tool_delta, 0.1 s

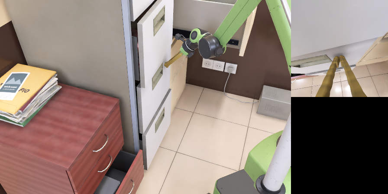R 95 893 1295, -59 77 25, 39 0 92, 0. Camera 1112, -2 66 75, 100 3 0

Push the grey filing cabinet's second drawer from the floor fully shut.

R504500504500500500500
